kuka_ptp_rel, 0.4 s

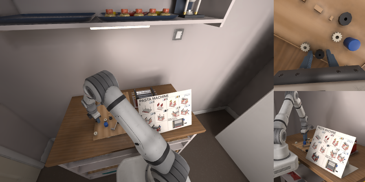R joints -40 48 94 0 38 91, 505 375 886, 0 0 -100, -78 -62 0, 40. Torso joints 569. Base. Camera 6 135 1608, 73 -14 -67, -18 -98 0

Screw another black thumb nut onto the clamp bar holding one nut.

PTP_REL {A1 0.01, A2 -0.07, A3 0.02, A4 0.04, A5 0.03, A6 -0.04}
GRIP(0.0)
